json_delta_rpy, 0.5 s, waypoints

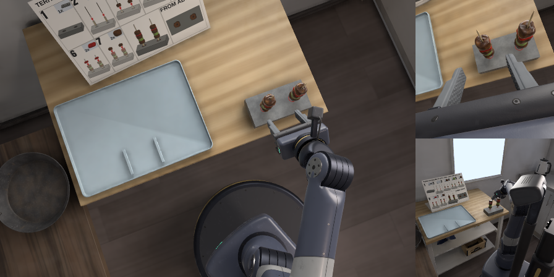R 351 -272 1026, 58 -23 -78, -37 -93 1, 63. Base. Camera 360 -41 1869, 10 -7 -99, -66 -75 -1

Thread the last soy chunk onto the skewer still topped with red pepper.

{"arm": {"position": {"x": -56.3, "y": 22.4, "z": 17.9}, "rotation": {"roll": 0.2, "pitch": 0.3, "yaw": -0.3}, "grip": 0.64}, "base": {"forward": 0.6, "left": 0.2, "turn_left": 0.0}}
